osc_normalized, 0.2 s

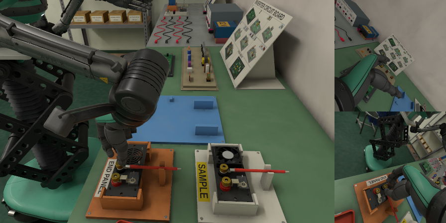R 289 -581 79, 0 0 -100, -35 94 0, 19, tips 15 30 124, 24 63 125, 6 64 125, -10 41 66, -22 39 59. L 447 10 268, 41 -89 -21, -88 -45 13, 96, tips 15 12 123, 21 -106 124, 4 -106 125, -13 -107 122, -28 -104 102. Camera 301 -926 399, 21 80 -56, 96 -27 -3

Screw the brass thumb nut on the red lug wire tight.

[0.000, 0.005, -0.046, 0.000, 0.000, 0.000, 0.60, 0.000, 0.000, 0.000, 0.000, 0.000, 0.000, 0.000, 0.000, 0.000, 0.000, 0.000, 0.000, 0.000, 0.000, 0.000, 0.000, 0.000, 0.000, 0.000, 0.000, 0.000, -1.00, 0.000, 0.000, 0.000, 0.000, 0.000, 0.000, 0.000, 0.000, 0.000, 0.000, 0.000, 0.000, 0.000, 0.000, 0.000]
